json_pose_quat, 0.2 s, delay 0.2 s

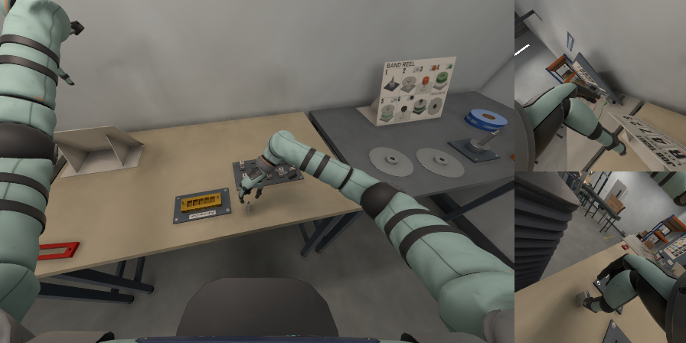R 402 26 932, -18 7 -98, -43 89 15, 25, tips 13 13 104, 13 65 105, 5 36 62. L 614 581 1231, 19 29 -94, -6 -95 -31, 81, tips 13 10 103, 18 -89 104, 3 -89 105. Base. Head 0 47. Camera 108 2 1428, 64 0 -77, 0 -100 0
{"right": {"position": [0.402, 0.026, 0.932], "rotation": [0.081, 0.229, -0.968, -0.056], "gripper": 0.025, "thumb": [0.013, 0.013, 0.104], "index": [0.013, 0.065, 0.105], "middle": [0.005, 0.036, 0.062]}, "left": {"position": [0.614, 0.581, 1.231], "rotation": [0.152, -0.984, 0.042, -0.089], "gripper": 0.081, "thumb": [0.013, 0.010, 0.103], "index": [0.018, -0.089, 0.104], "middle": [0.003, -0.089, 0.105]}, "base": [0.000, 0.000, 0.000], "head": [0.002, 0.812]}

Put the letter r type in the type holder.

{"right": {"position": [0.402, 0.025, 0.932], "rotation": [0.170, 0.109, -0.979, -0.023]}}
